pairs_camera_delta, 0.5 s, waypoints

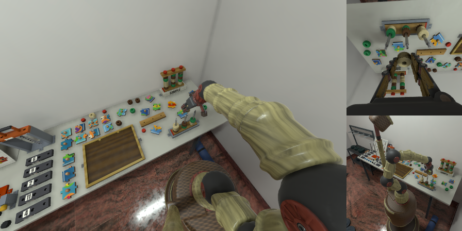R 92 -50 741, -19 19 96, -89 38 -25, 41. Base. Head -9 56. Camera 832, 0 -56 -83

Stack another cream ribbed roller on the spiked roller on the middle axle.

position x=-5 y=+19 z=-10 rotation rx=-0.6 ry=-0.2 rz=-0.1 grip=-10 | base forward=+0 left=+0 turn_left=+0.0
